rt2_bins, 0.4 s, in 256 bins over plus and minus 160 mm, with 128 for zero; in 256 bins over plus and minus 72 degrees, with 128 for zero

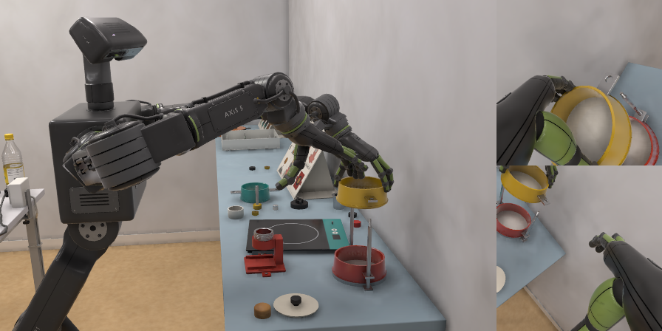R 490 -304 349, 1 0 -100, 94 34 1, 96, tips 15 -36 106, 21 129 107, 4 130 108, -12 131 104, -31 125 83. L 664 -13 251, 3 1 -100, -86 50 -2, 96, tips 16 18 120, 21 -111 121, 5 -112 122, -12 -109 121, -28 -105 101. Base. Camera 289 -1299 664, 6 96 -26, 100 -7 -3

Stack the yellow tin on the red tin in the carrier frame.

0 128 128 128 128 128 128 0 128 128 128 128 128 128 128 128 128 128 128 128 128 128 128 126 129 99 128 127 129 0 128 128 128 128 128 128 128 128 128 128 128 128 128 128 128 128 128 128
